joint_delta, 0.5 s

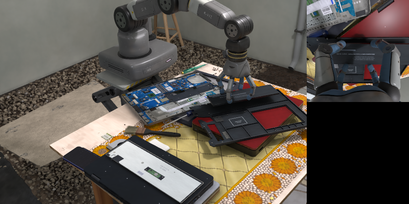R joints 2 60 46 0 74 -16, 545 -19 799, 0 0 -100, 97 23 0, 78, tips 0 -45 123, 47 0 123, 0 46 123, -46 0 123. Torso joints 92. Camera 1120 -898 1410, -64 57 -52, 70 71 -7

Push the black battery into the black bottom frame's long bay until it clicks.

R496510480503508506485t500518497i466500491m500467491r532500492
